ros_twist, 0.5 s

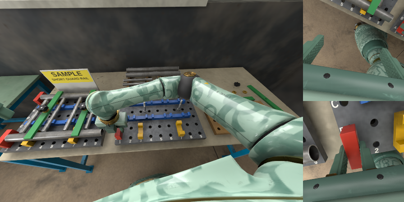R 370 79 70, 2 0 -100, -19 -98 -1, 24. L 348 332 326, 0 -1 -100, 0 -100 1, 110. Base. Head -15 51. Camera 141 -19 524, 61 -16 -77, -26 -97 0

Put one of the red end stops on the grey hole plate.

right_twist: {linear: {x: 0.000, y: 0.001, z: -0.025}, angular: {x: 0.00, y: 0.00, z: 0.00}}
right_gripper: {position: 0.000}
left_twist: {linear: {x: 0.000, y: 0.000, z: 0.000}, angular: {x: 0.00, y: 0.00, z: 0.00}}
left_gripper: {position: 0.110}
cmd_vel: {linear: {x: 0.000, y: 0.000}, angular: {z: 0.000}}
head: {pan: 0.00, tilt: 0.00}
